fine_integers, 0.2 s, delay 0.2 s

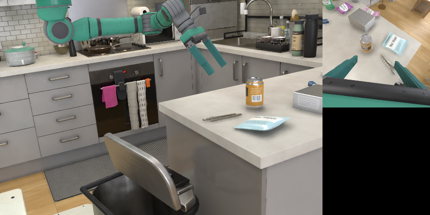R 513 -568 1080, 35 -49 -80, -82 -58 0, 128. Camera -209 -1590 1341, 40 86 -31, 89 -45 -8
51282,-56802,108001,24257,-12583,8128,12800

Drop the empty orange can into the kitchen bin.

59556,-58452,106938,24967,-11036,8875,12800
